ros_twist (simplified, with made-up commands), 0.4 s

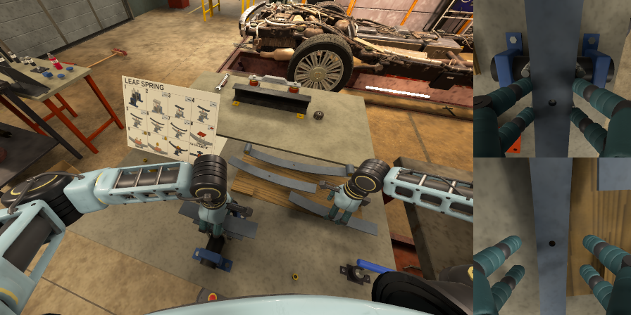R 338 -373 59, 0 0 -100, 86 -52 0, 62, tips 19 -39 131, 19 40 131, -19 39 131, -19 -39 131. L 310 26 158, 0 1 -100, -91 40 0, 36, tips 19 26 130, 19 -26 131, -19 -26 131, -19 26 131. Base. Head -6 52. Camera 129 -9 664, 62 -6 -79, -10 -100 0

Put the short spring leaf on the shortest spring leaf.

right_twist: {linear: {x: 0.000, y: 0.000, z: 0.000}, angular: {x: 0.00, y: 0.00, z: 0.00}}
right_gripper: {position: 0.062}
right_thumb: {thumb_x: 0.000, thumb_y: 0.000, thumb_z: 0.000}
right_index: {index_x: 0.000, index_y: 0.000, index_z: 0.000}
right_middle: {middle_x: 0.000, middle_y: 0.000, middle_z: 0.000}
right_ring: {ring_x: 0.000, ring_y: 0.000, ring_z: 0.000}
left_twist: {linear: {x: 0.000, y: -0.001, z: -0.025}, angular: {x: 0.00, y: 0.00, z: 0.00}}
left_gripper: {position: 0.021}
left_thumb: {thumb_x: 0.000, thumb_y: 0.000, thumb_z: 0.000}
left_index: {index_x: 0.000, index_y: 0.000, index_z: 0.000}
left_middle: {middle_x: 0.000, middle_y: 0.000, middle_z: 0.000}
left_ring: {ring_x: 0.000, ring_y: 0.000, ring_z: 0.000}
cmd_vel: {linear: {x: 0.000, y: 0.000}, angular: {z: 0.000}}
head: {pan: 0.00, tilt: 0.00}
